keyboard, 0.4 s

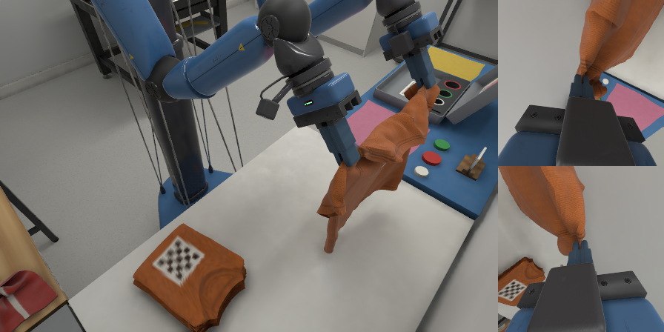R 155 346 326, 48 74 -47, 53 -67 -52, 4. L 363 346 536, 48 74 -47, -53 67 52, 3. Base. Camera 738, 0 75 66, 100 0 0

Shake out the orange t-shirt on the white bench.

R> a40 r57 w40 k4 l4 z2 L> a40 r57 w40 k4 l4 x3
